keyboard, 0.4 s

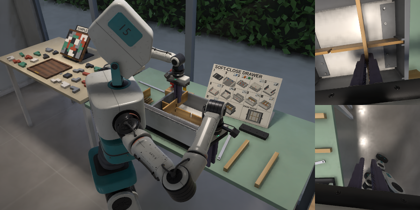R 182 813 791, -1 100 0, -76 0 -65, 18. L 89 883 1361, 0 100 1, -77 0 64, 7. Base. Camera 1027, -2 56 83, 100 4 0

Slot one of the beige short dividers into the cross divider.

L> f10 x7
